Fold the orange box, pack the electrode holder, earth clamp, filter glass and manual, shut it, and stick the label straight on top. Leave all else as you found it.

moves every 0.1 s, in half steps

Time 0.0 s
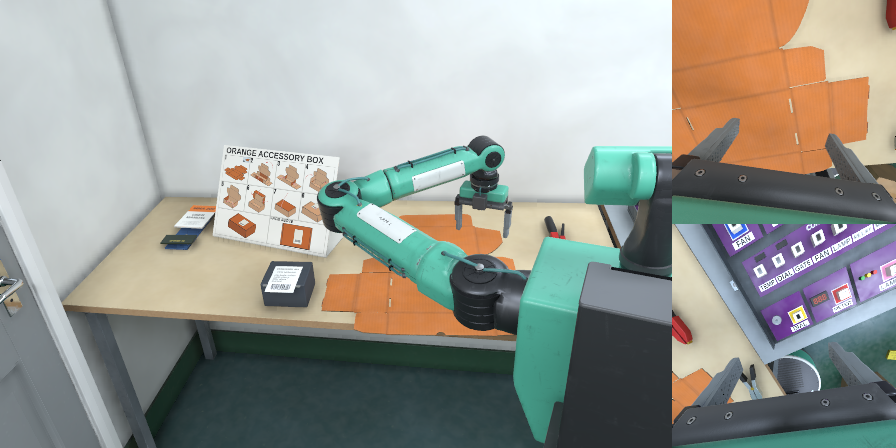C530 R696683553501600500589499454110e729641466 L573697563501600500589499454110e484657536

R501498496 L501498498
R501496496 L501496498
R501490498e497494503 L501490496e503492503
R501482498e497486503 L501480496e503484503
R499474497e499478504 L501472496e503474503
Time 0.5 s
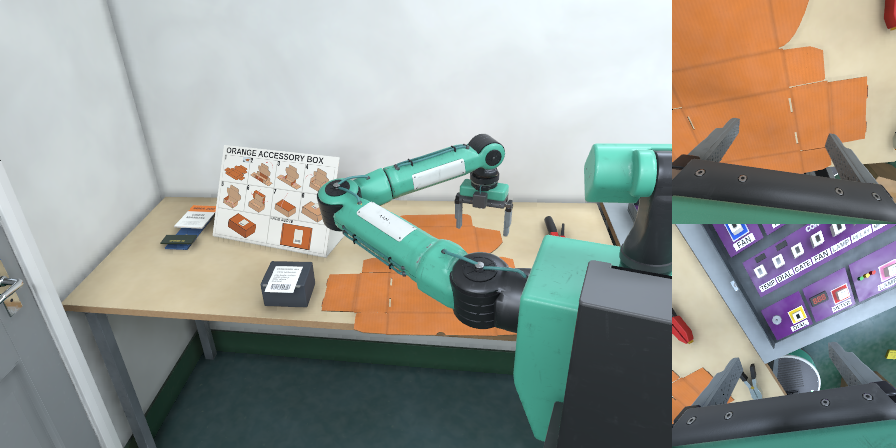C530 R696682553501600500589499454110e729639466 L574696563501600500589499454110e484655536

R499468496e499472504 L501466498e503468503
R501460496e497464503 L501460498e503460503
R501454496e497460503 L499454497e503460503
R501446498e496456505 L501446498e503456503
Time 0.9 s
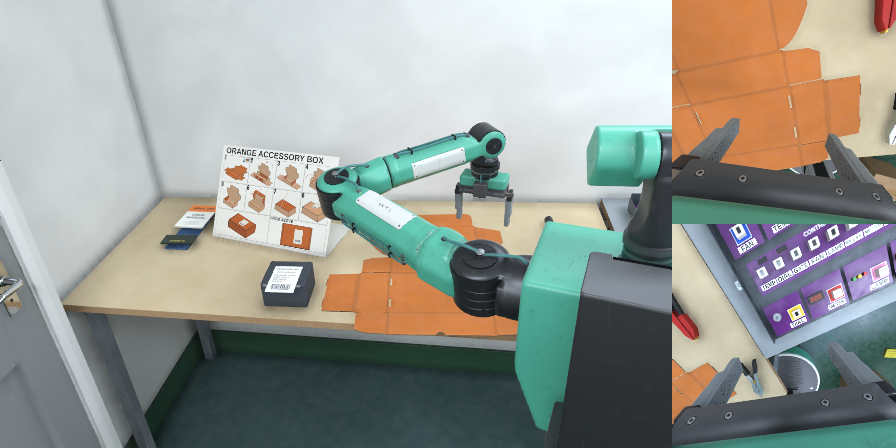C530 R696674552501600500589499454110e729631466 L573688563501600500589499453110e484647536

R501442498e496452505 L501444496e505452504
R501448496e497454503 L501448496e503452503
R501454496e497456503 L501452496e503454503
R501458496e497460503 L501456498e503456503
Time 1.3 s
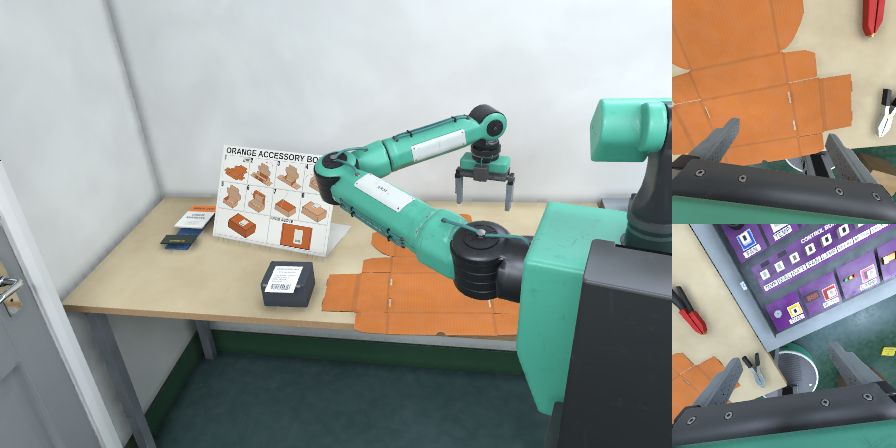C530 R696663552501600500589499454110e729621466 L573677563501600500589499454110e484637536

R501460498e497462503 L501458498e503460503
R501458498e497462503 L501456498e503460503
R499458497e499462504 L501458496e503460503
R499454496e499460504 L501456496e503456503
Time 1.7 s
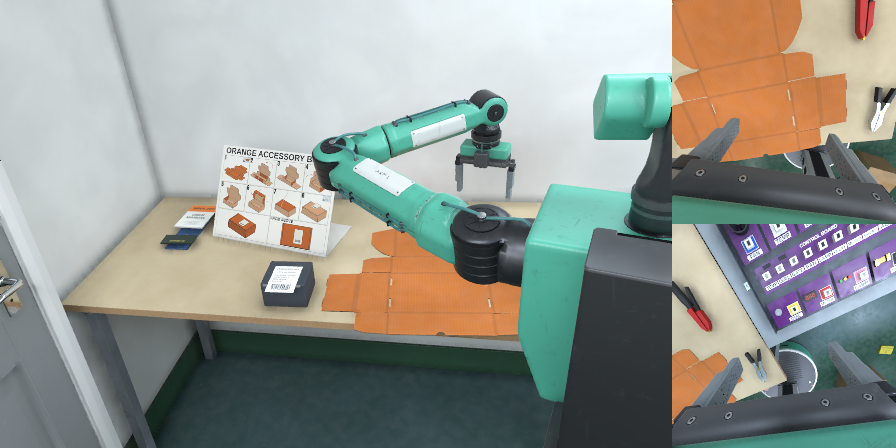C530 R695654553501600500589499454110e729612466 L573668563501600500589499454110e484629536

R501454496e499458504 L501452496e503454503
R501450496e497454503 L501450498e503452503
R501452496e497456503 L501450498e503454503
R501454496e497458503 L501454496e503456503
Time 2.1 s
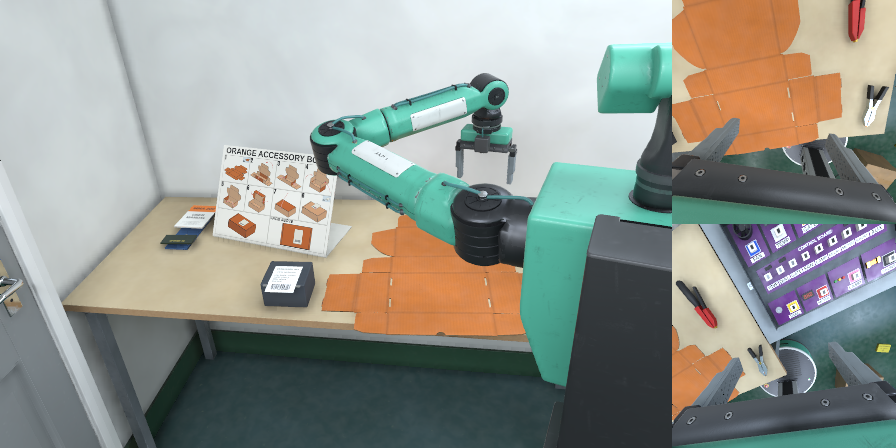C530 R695645553501600500589499454110e729602466 L573660563501600500589499454110e484619536

R501458498e497462503 L501456496e503458503
R501458498e497462503 L501458496e503460503
R501458496e499462504 L501458498e503460503
R501456496e499458504 L501456496e503456503
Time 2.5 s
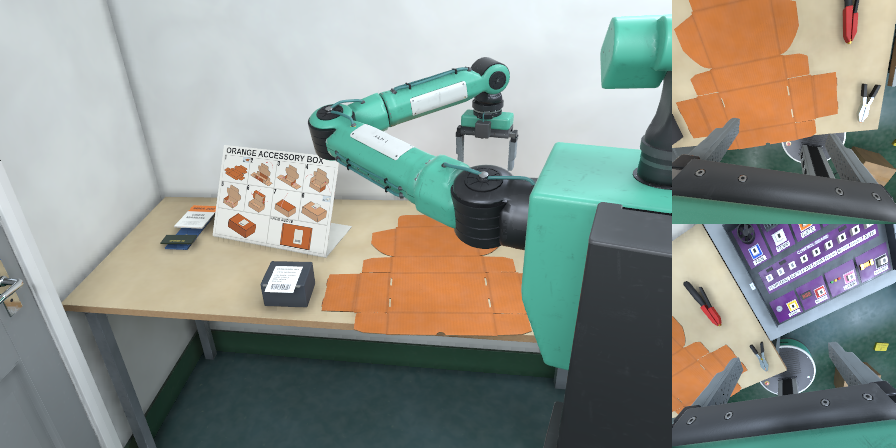C530 R695637553501600500589499454110e729594466 L574651563501600500589499454110e484610536

R501450496e497456503 L499448496e503452503
R501452496e496456505 L501450496e503454503
R499454496e497458503 L501454498e503456503
R501456496e497460503 L501456498e505458504
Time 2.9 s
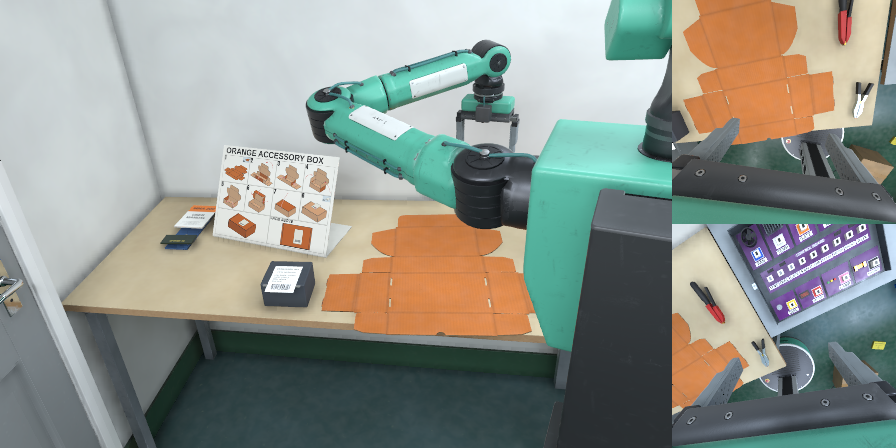C530 R695626553501600500589499454110e729584466 L573640563501600500589499454110e484601536

R501454498e496462505 L501454498e503458503
R501458496e496462505 L501456496e503458503
R499460496e497462503 L501458496e503460503
R501460496e499464504 L501460496e503462503
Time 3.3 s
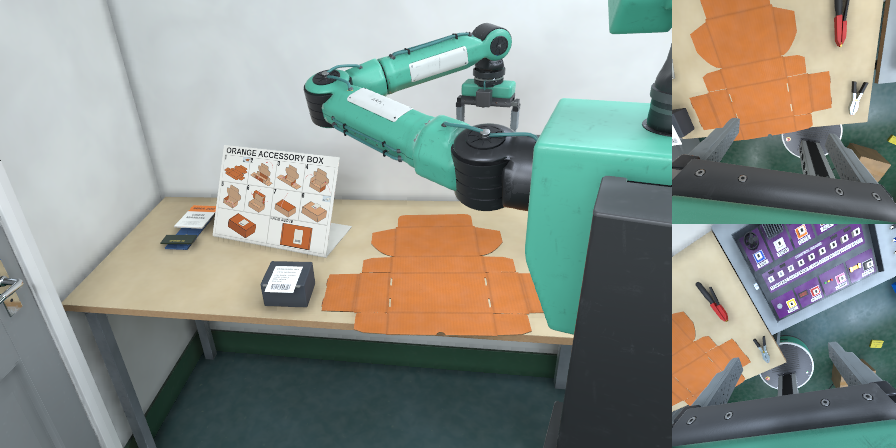C530 R695617553501600500589499454110e729576466 L573631563501600500589499454110e484592536

R501454496e496460505 L501456496e505458504
R501458496e497462503 L501458496e503458503
R501460496e497464503 L501460496e503462503
R501460496e496464505 L501458496e503462503
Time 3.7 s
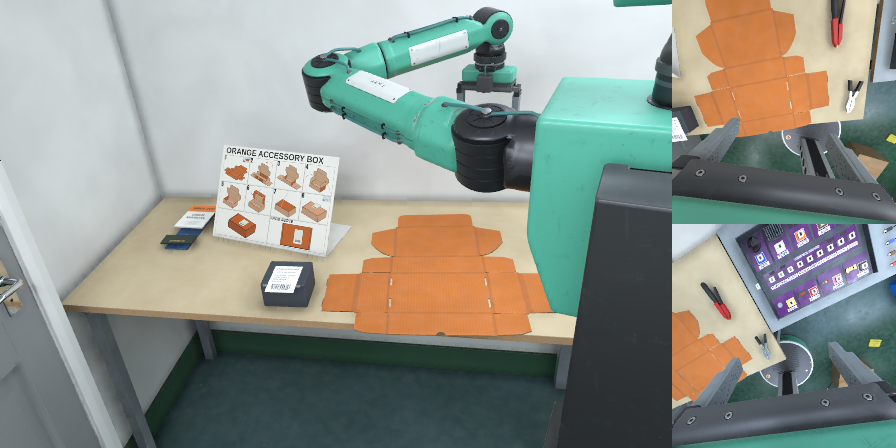C530 R695609553501600500589499454110e729567466 L573623563501600500589499454110e484584536

R501462496e496464505 L501460496e503462503
R499466496e499468504 L501466496e503464503
R499474496e501472504 L501474496e503468503
R501482496e499482504 L499482497e503478503
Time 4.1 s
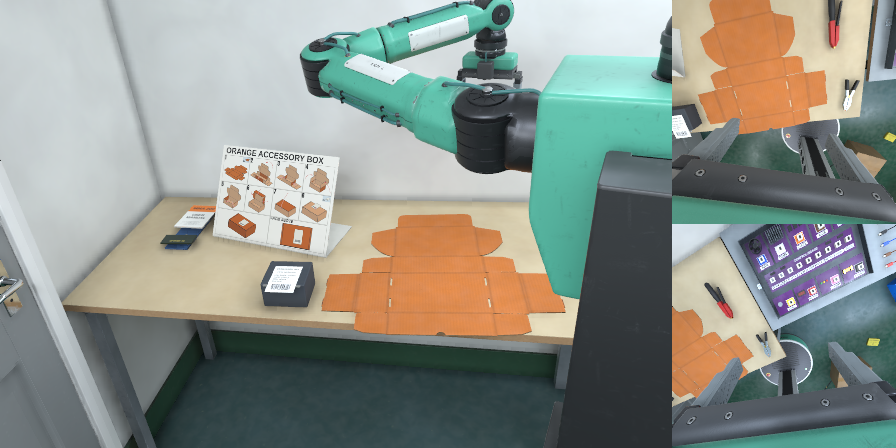C530 R695602553501600500589499454110e729560466 L574616563501600500589499454110e484576536

L499490497
hold
hold
hold
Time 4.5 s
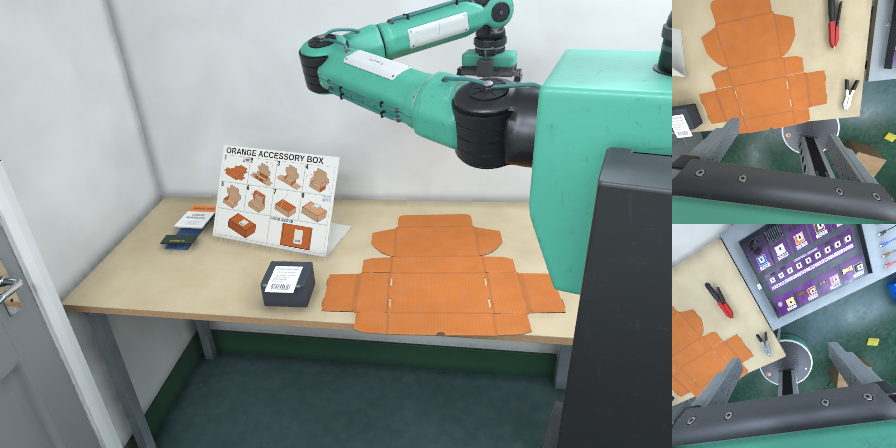C530 R695602553501600500589499454110e729559466 L573616563501600500589499454110e484575536

hold
B500501500
B500505501
B500513503
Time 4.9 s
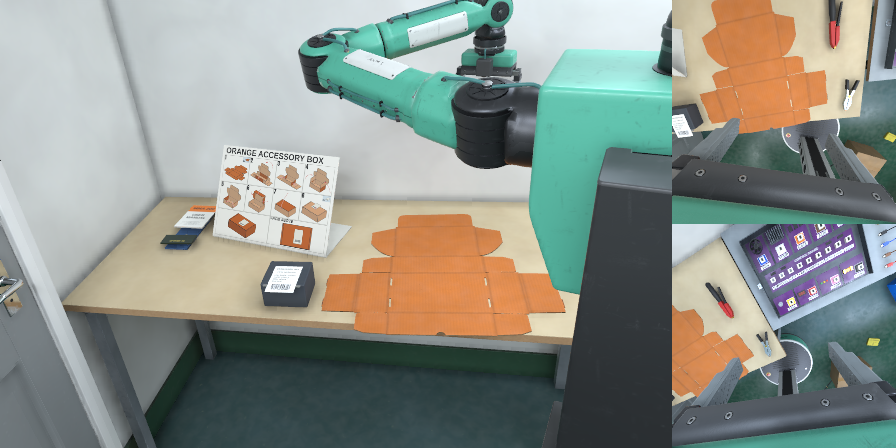C530 R695601553501600500589500454110e728559466 L572615563501600500589499454110e483575536

B500521504
L494500500 B500528506
B500535507
B500542509
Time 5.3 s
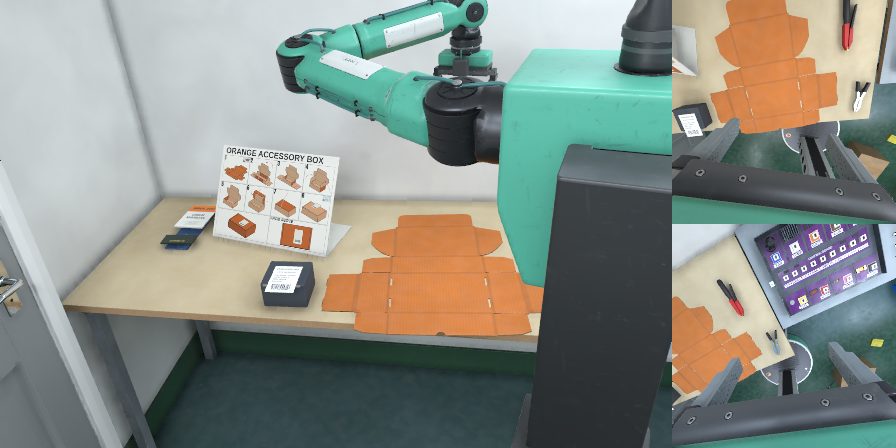C530 R681601561501600500590500456110e718559473 L559615569501600500589499455110e472575539

B500549510
B500554511
B500559512
B499563513
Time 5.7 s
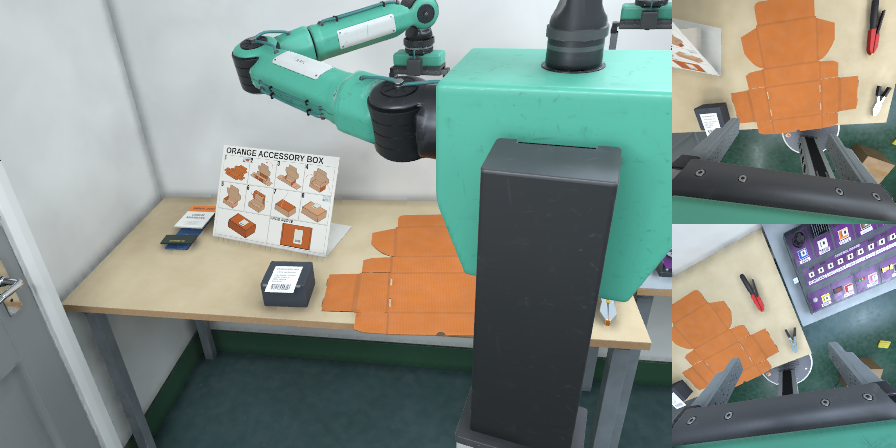C530 R659601573501600500591499458110e696559487 L537615577501600500591499458110e448575545

B499566514
B499568514
B500571515
B500571514
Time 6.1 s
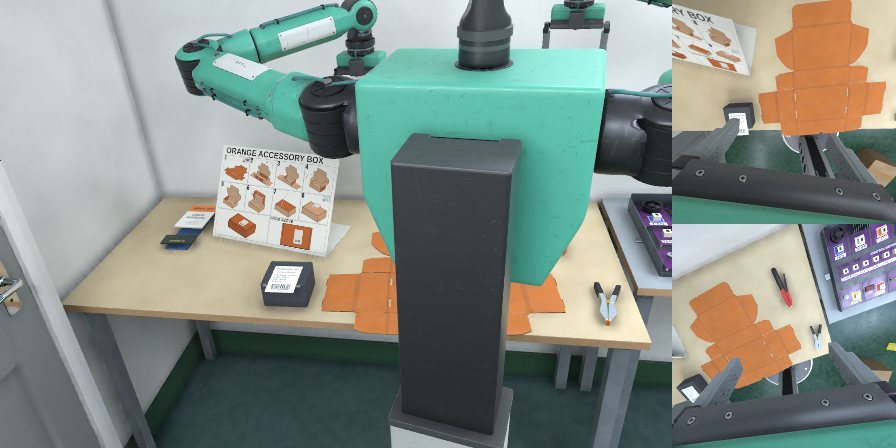C530 R626601588501600500593499462110e668559504 L504615587501600500592499462110e417575552

R501498498 B500571514
B499570515
B499568515
B499565514
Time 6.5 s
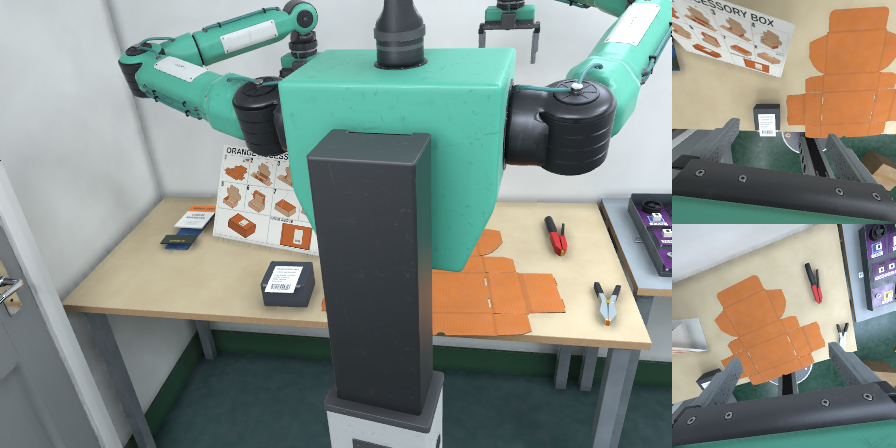C530 R588601605501600500594499466110e637559521 L466616598501600500594499466110e385575558

B500562512
B500559512
B500553511
B500547510
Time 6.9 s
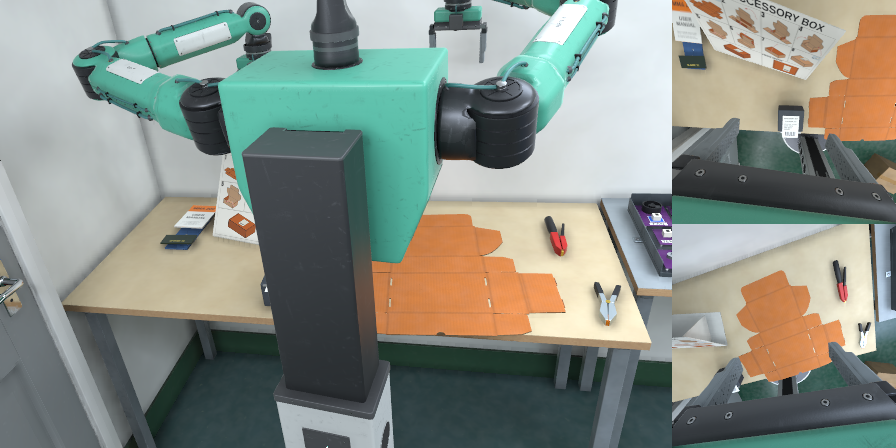C530 R564601614501600500595499469110e612559534 L442615604501600500595499469110e358575562

B500541508
B500534507
B499527506
B500520504
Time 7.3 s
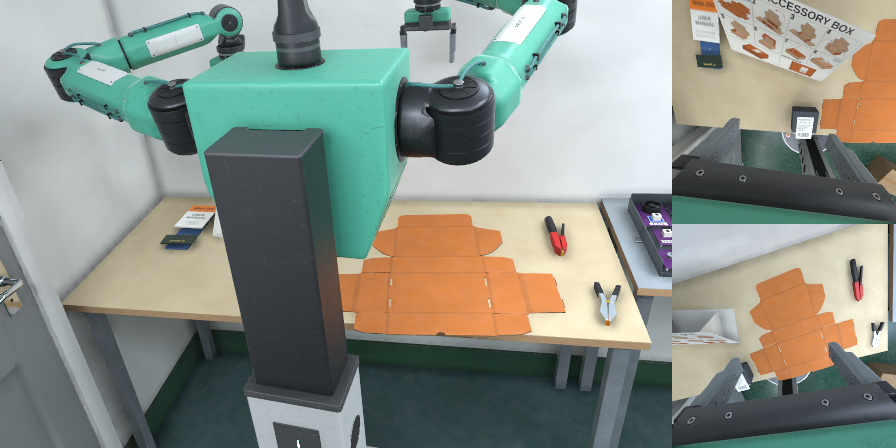C530 R545601621501600500596499472110e596559541 L423615607501600500596499471110e342575564

B500513503
hold
hold
hold
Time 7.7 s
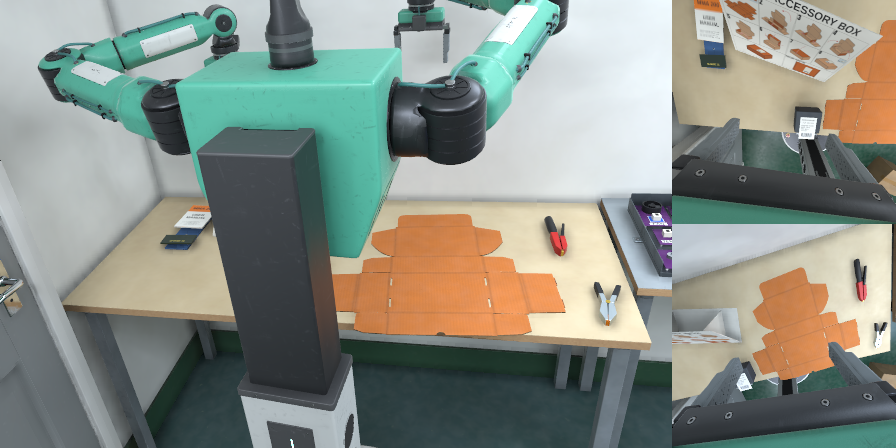C530 R542601622501600500596499472110e592559542 L420615608501600500596499472110e339575564

hold
hold
hold
hold
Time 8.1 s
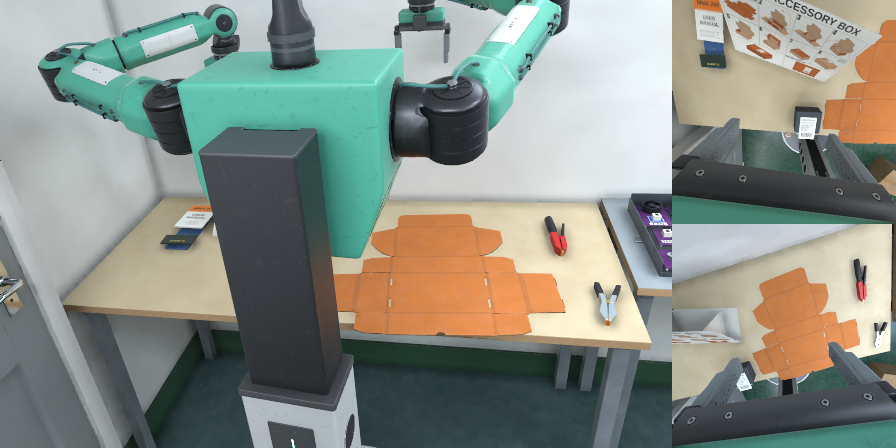C530 R542601621501600500596499472110e592559542 L420615608501600500596499472110e338575564

hold
hold
hold
hold
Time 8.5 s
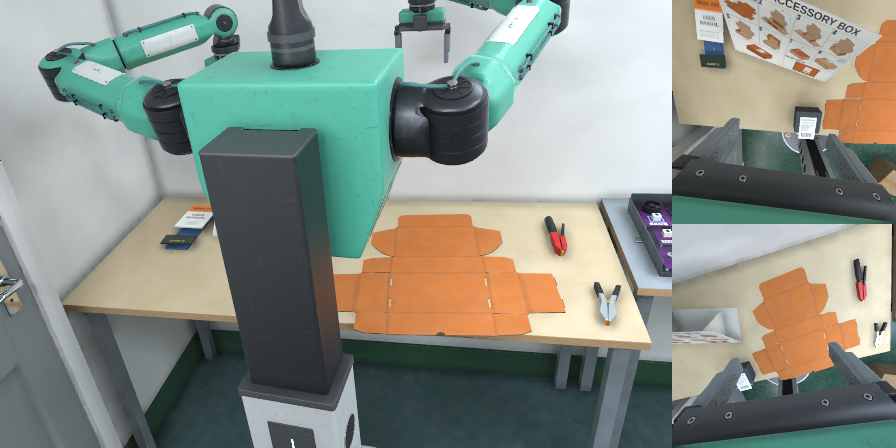C530 R543601621501600500596499472110e592559542 L421615608501600500596499472110e338575564

L501500498
L504506499499502502500
L510516501500504506500
L520526505501508509500
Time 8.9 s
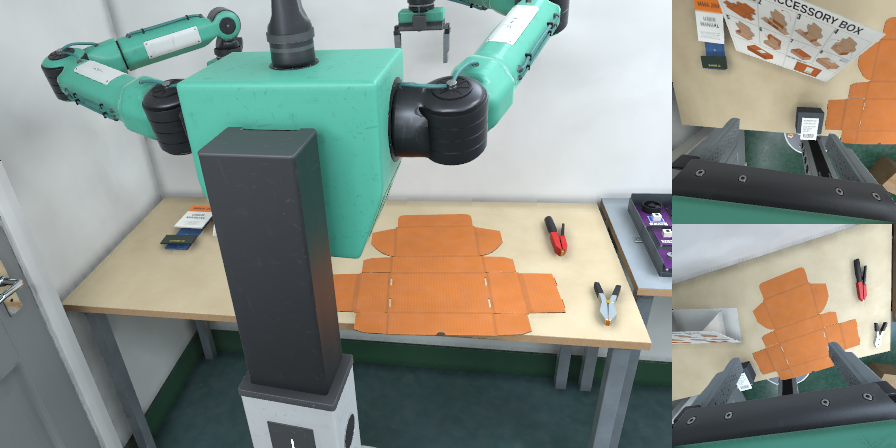C530 R542601621501600500596499472110e592559542 L422618609498600500595502470110e340575565

L527538507500512513500
L533552507499516515500e541516546
L540566505499520516500e552526553
L547578503498524518500e562534559
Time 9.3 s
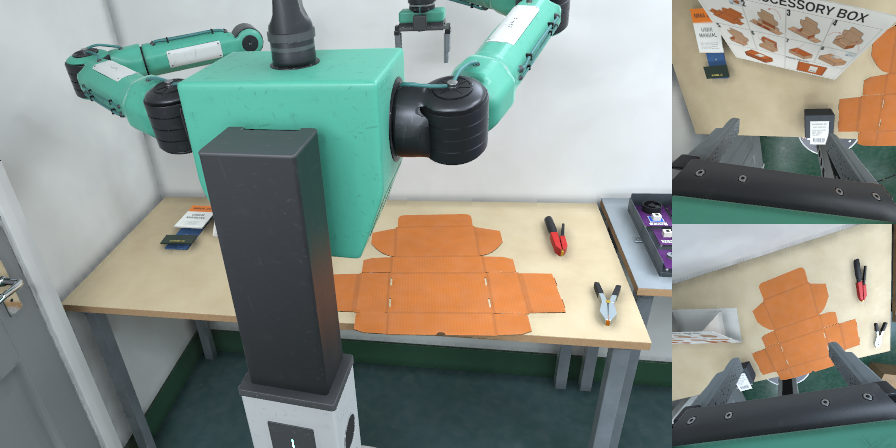C530 R542601621501600500596499472110e592559542 L429630611487599500590511458110e348578574

L555588500500528519500e570538560
Re494508506 L564598492500532519500e579552561
L572606482500534519500e590568558
L581612473501538517500e596576552
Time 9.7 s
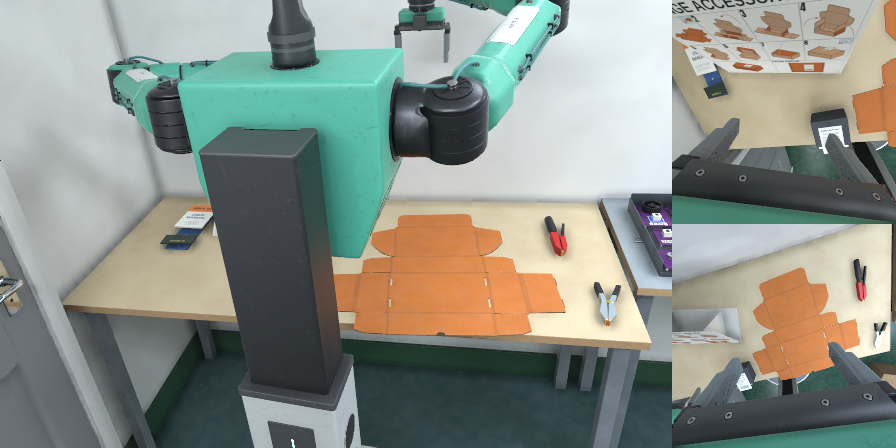C530 R542601622501600500596499472110e592559543 L443652609474596504575523438110e363588586

L588622458499540515500e603588544
L593624443498542512500e609598533
L598622428499544510500e611604521
L604618413498546506500e616610506
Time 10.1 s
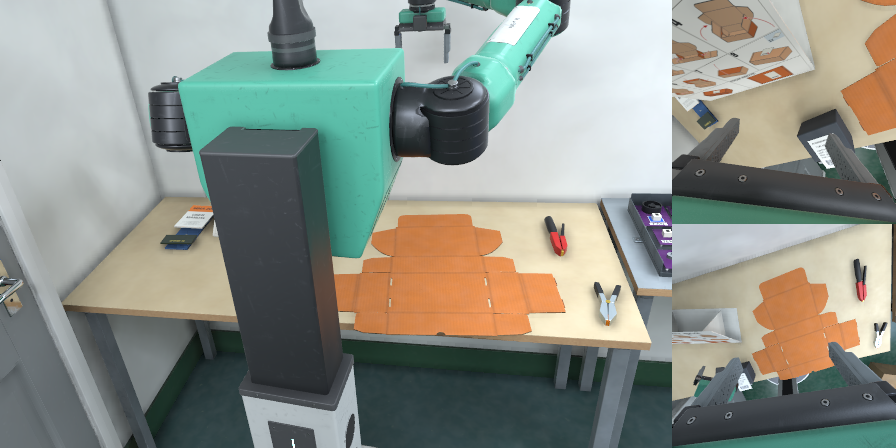C530 R543601622501600500596499472110e592559542 L463679596467594512550528418110e386608593

L607612397497544501500e611612489
L608604382498544499500e610614474
L609592372497542495500e608612461
L607578365497540490500e600606449
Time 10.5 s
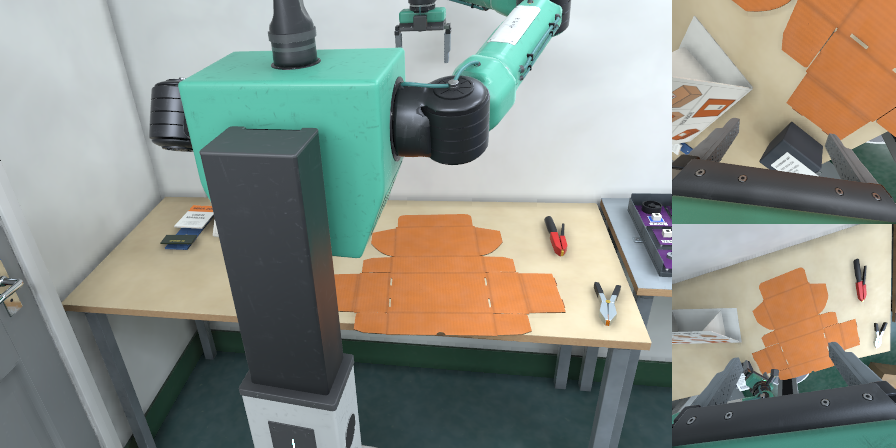C530 R543601621501600500596499472110e592559542 L486700571473594519523525406110e409632588

L603562360498536489500e593598439
L596546360498534487500e586588432
L591534362496530486500e579578428
L582520371496526486500e569564428
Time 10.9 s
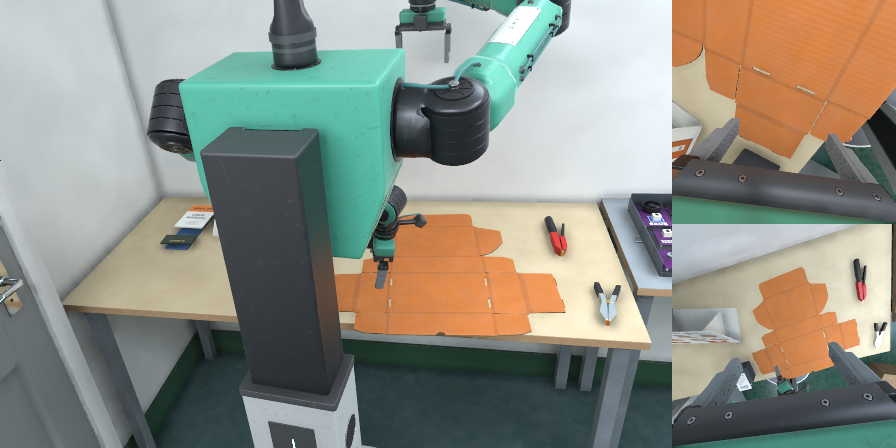C530 R543601621501600500596499472110e592559543 L504709546485596522504523403110e428651574

L573508379496522486500e561552432
L562500392496518486500e551544437
L552496410498516487500e542534445
L542492426498512489500e533526454
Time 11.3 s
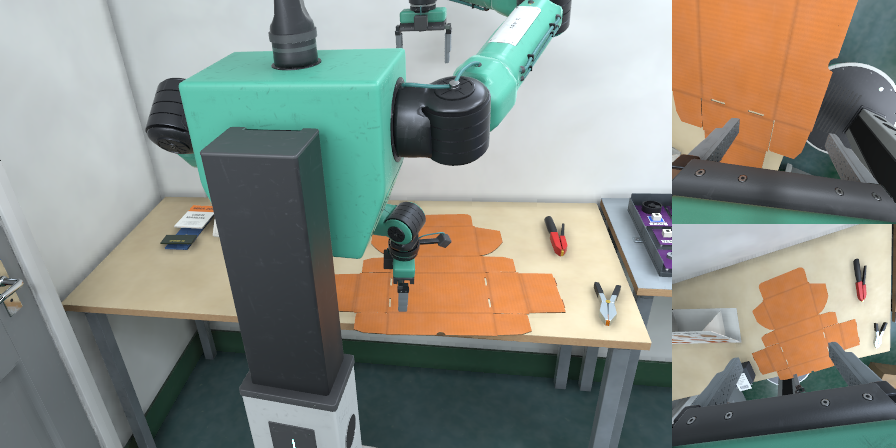C530 R543601621501600500596499472110e592559543 L519709521498598521492521403110e440661560

L529492445499508491500e524518466
L519494464498506493500e513510479
L508496482
hold
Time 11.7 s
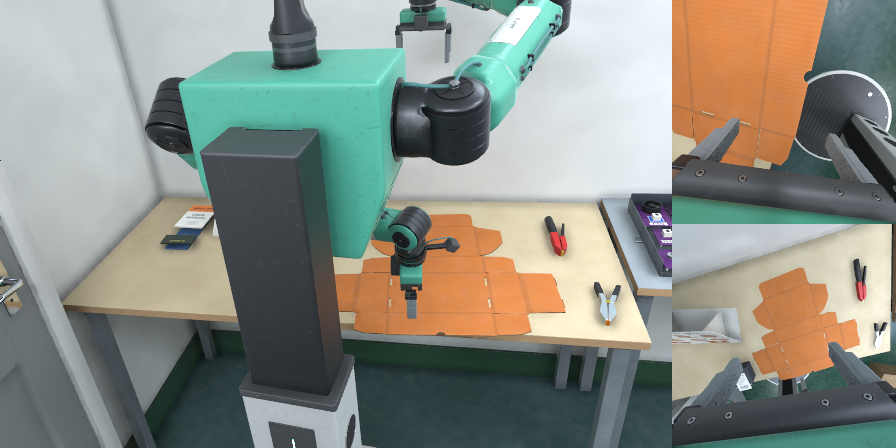C530 R543601621501600500596499472110e592559543 L523708514502598520489520403110e444664554

hold
hold
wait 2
L494496498
hold
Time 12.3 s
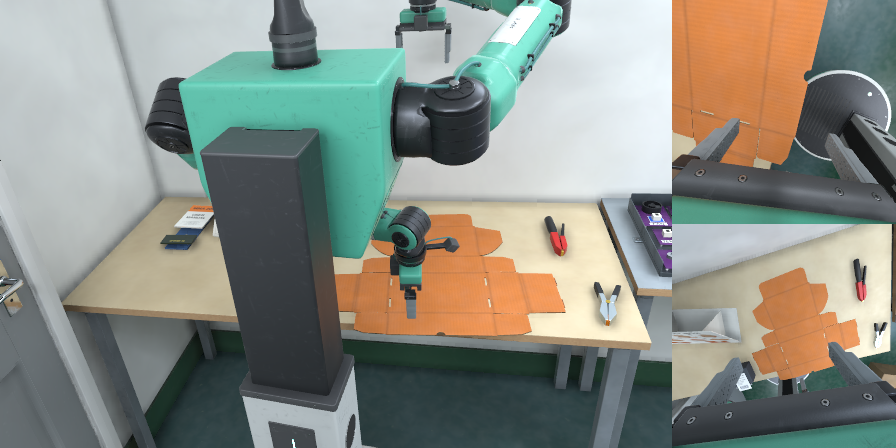C530 R543601621501600500596499472110e592559543 L522708514502598520489520403110e444664555

hold
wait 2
R492502499501500503500
R481506500502500507500
R470512500502500513500
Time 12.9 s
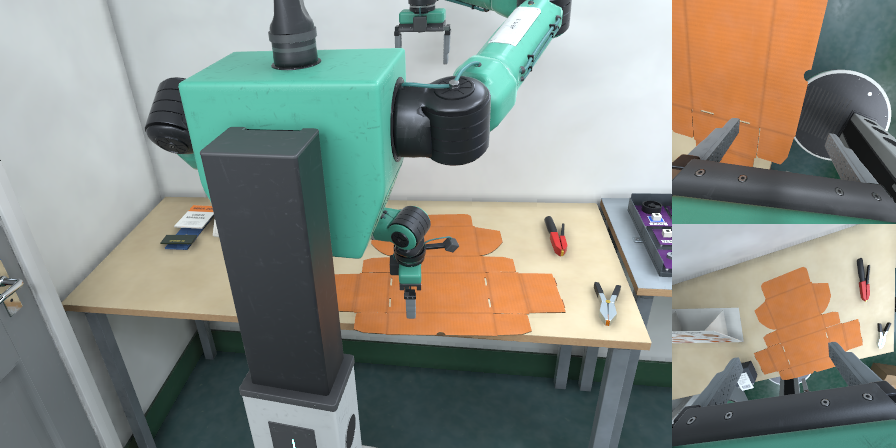C530 R542602621498600501596502472110e592560543 L522708514502598520489520403110e443664555

R459518503502500520500e501520504
R448524504504502527500e503524505
R435524503504504531500e505532504
R425524502504506537500e507540504
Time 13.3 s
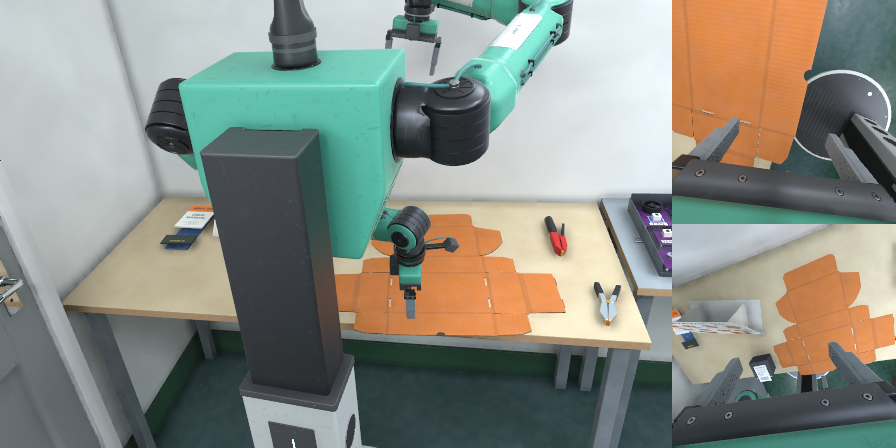C530 R532607623481598503594519471110e593564543 L522708514502598520489520403110e444664555

R415522503502508543500e507550504
R408518503502510551500e506554506
R406510504500514555500e508556503
R404498503498518561500e508562501
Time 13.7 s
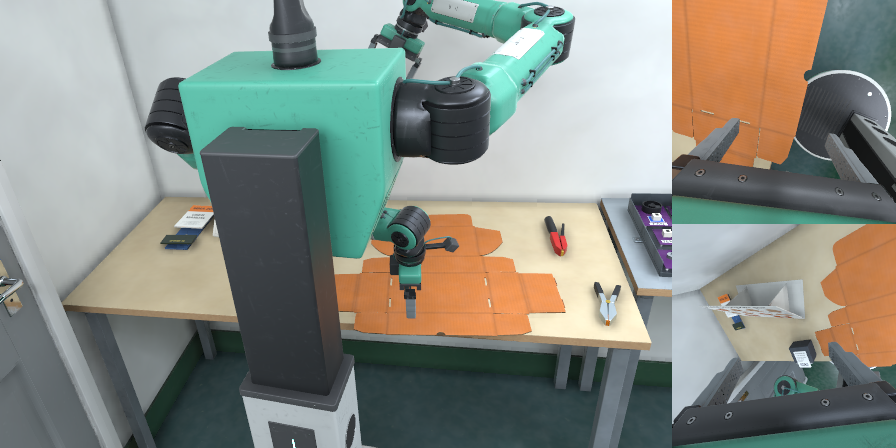C530 R516611623453588506582546466110e595575544 L522708514502598520489520403110e444664555

R406486504495522564500e510568497
R413476506491526569500e511574493
R425466510486530571500e510578491
R439458517482536576500e508582488
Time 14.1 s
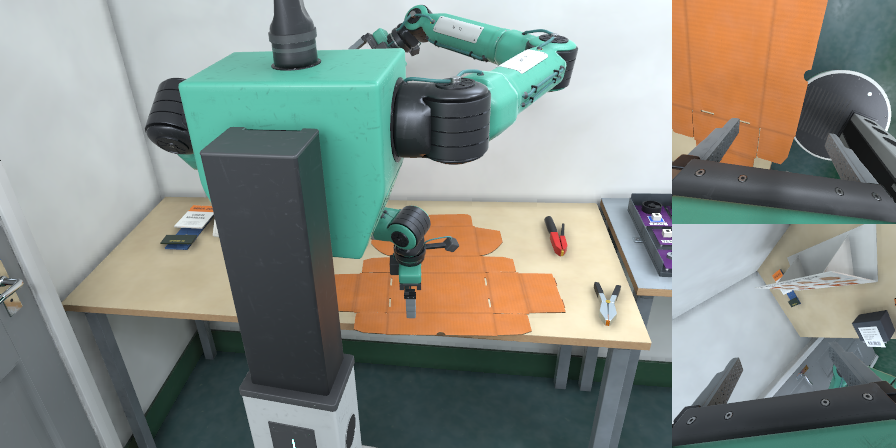C530 R496607625416553515539577449110e597589543 L522708514502598520489520403110e444664555

R460452524478540577500e508584484
R483450530472544577500e507586479
R508456539465546577500e507588473
R533468545461550578500e504590470
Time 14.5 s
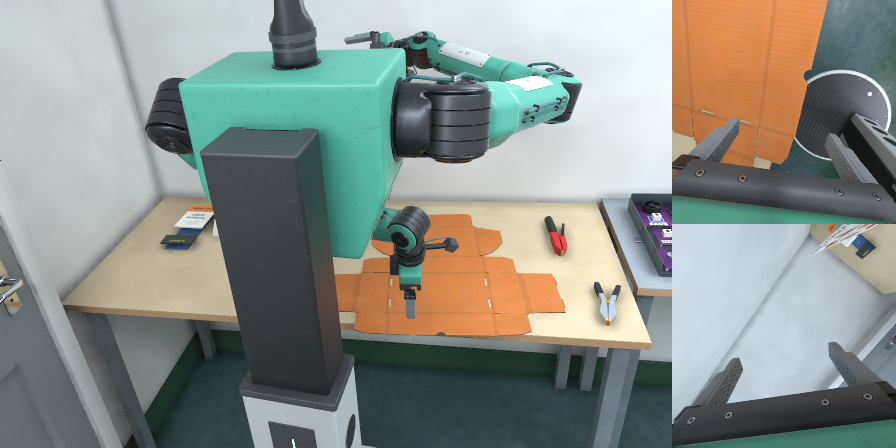C530 R491598630407513533486573433110e599605538 L522708514502598520489520403110e444664555

R557484549457552578500e504590463
R578506550452554574500
R596532547446556572500
R607558539445556570500
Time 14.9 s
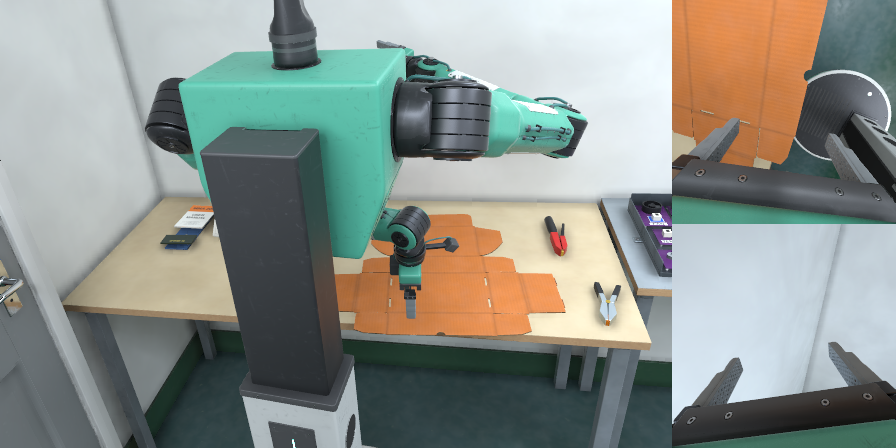C530 R507598642432482571426518435110e601621530 L522708514502598520489520403110e443664555

R611586527441554567500e495584447
R614610511439554562500e495578446
R610632493436552558500e496572444
R605650472433552555500e495566441
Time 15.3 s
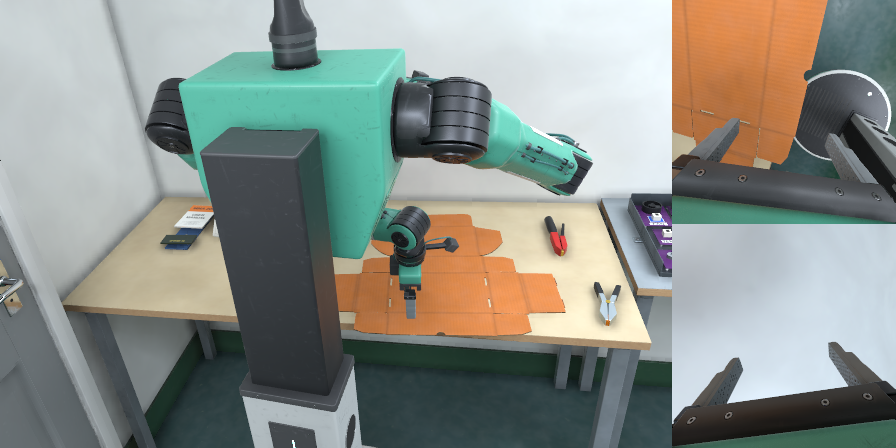C530 R529616646467494594413464467110e601637518 L522708514502598520489520403110e443664555

R597662451431550553500e495558439
R590670429430550552500e496552437
R580674409428550551500e498548436
R564666391429550548500e498542438
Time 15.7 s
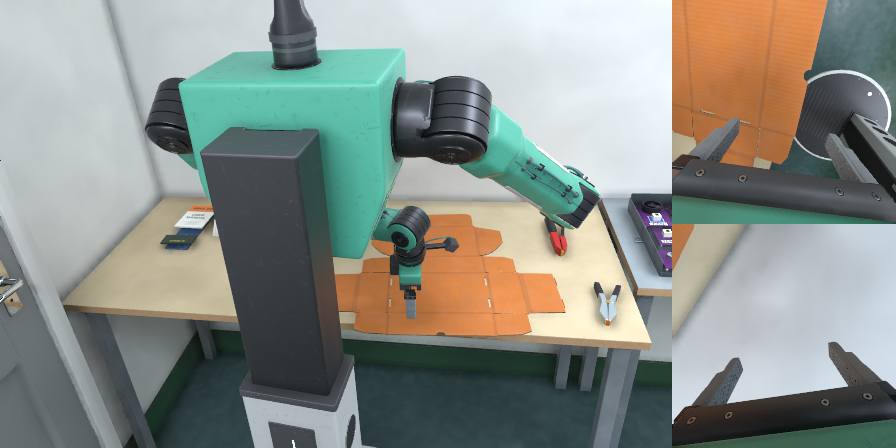C530 R551655632498541591437428531110e601649504 L522708514502598520489520403110e443664555

R551654376431548540500e497536440
R539636367433544534500e497530442
R528618362437540529500e498526444
R519600363441536524500e498522449
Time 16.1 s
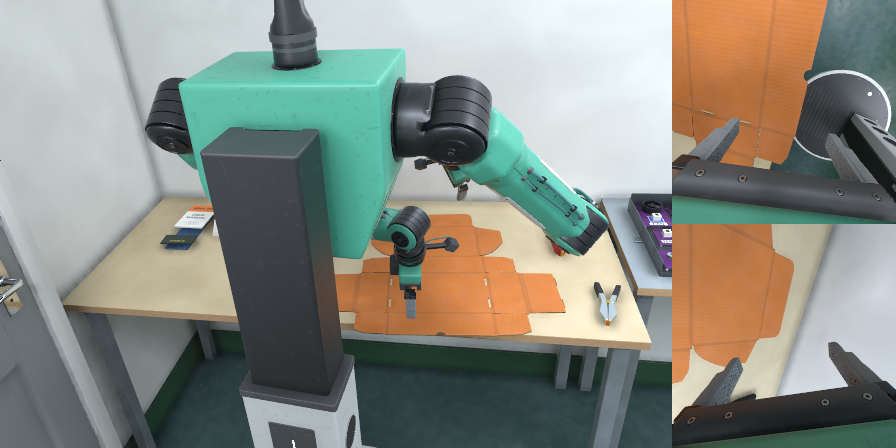C530 R560684606506579561473443577110e600655491 L522708514502598520489520403110e443664555

R512584365444534521500e497518453
R506566371447530518500e496514456
R503550380453524514500e496512461
R500536394461520510500e499510466
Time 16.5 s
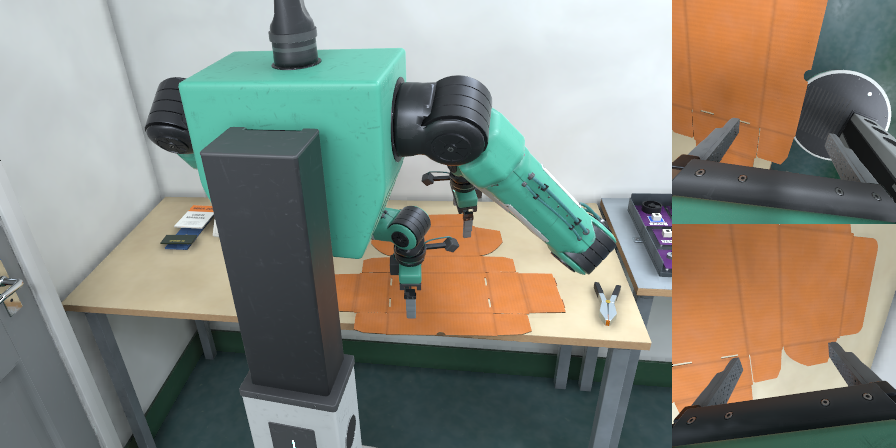C530 R562700579503596526498474596110e600659481 L522708514502598520489520403110e443663555

R499526409466518507500e499508472
R499520423471514505500e497506478
R498512438475510504500e498504482
R499506453482506502500e498504489
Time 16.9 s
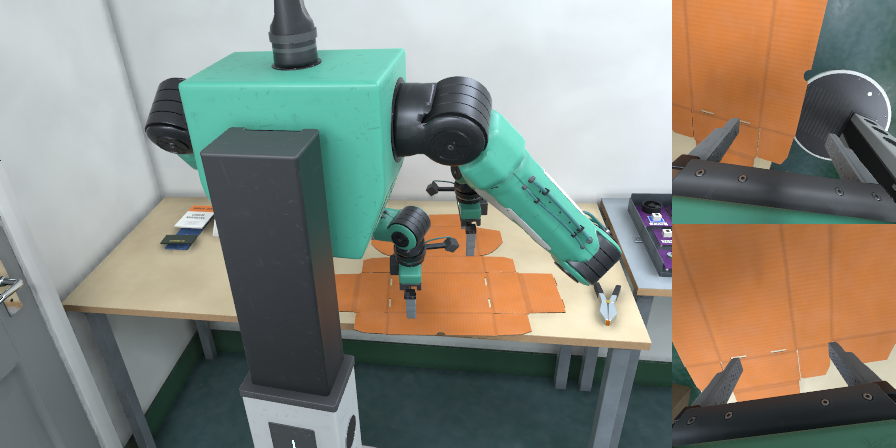C530 R563704562500600505509495599110e600660475 L522708514502598520489520403110e443664555

R498504470489504501500e498502493
R498500487494502500500
R497498495
R498498499500500500500
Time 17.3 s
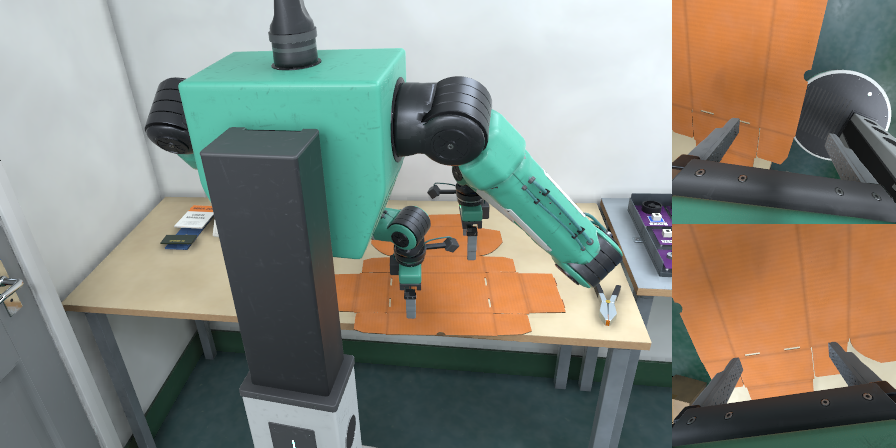C530 R563705558500600499511501599110e600660474 L522708514502598520489520403110e443663555

hold
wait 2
R496498499
R494496498
hold
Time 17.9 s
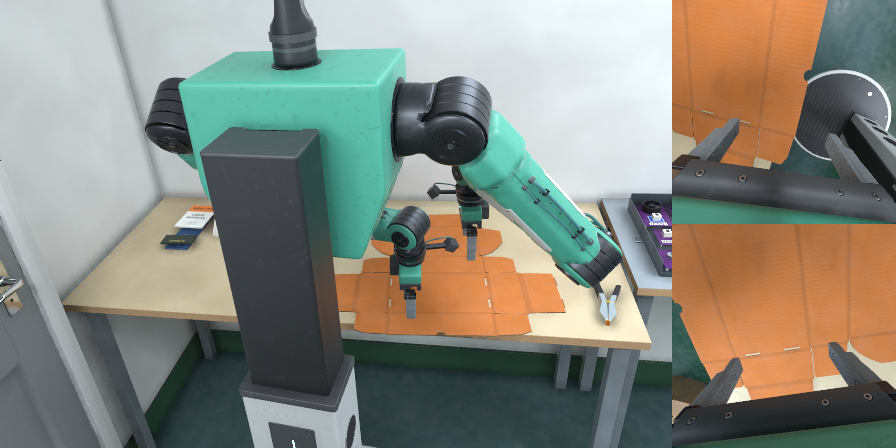C530 R562705558500600500511500599110e600660474 L522708514502598520489520403110e443664555

hold
hold
R493524502500500500460 L498516493511500499460
R488552504500500500460 L500536487522500497460
